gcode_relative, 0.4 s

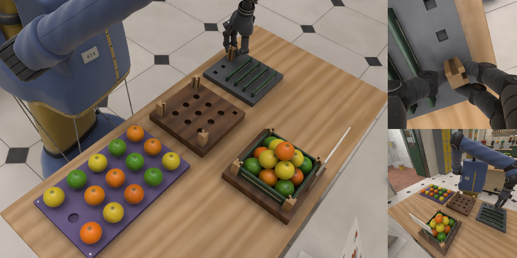R 554 330 56, -6 1 -100, -83 55 5, 11, tips 0 -17 175, 15 21 178, -15 13 175. Base. Camera 914 -778 945, -26 58 -77, 87 49 8

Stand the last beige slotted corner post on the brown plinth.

G91 G1 X16.0 Y-30.7 Z36.6 A0.0 B0.0 C0.0 S0.0
M100 (thumb) 0.0 0.0 1.2
M100 (index) 0.0 -1.2 -0.3
M100 (middle) 0.0 -0.9 0.4
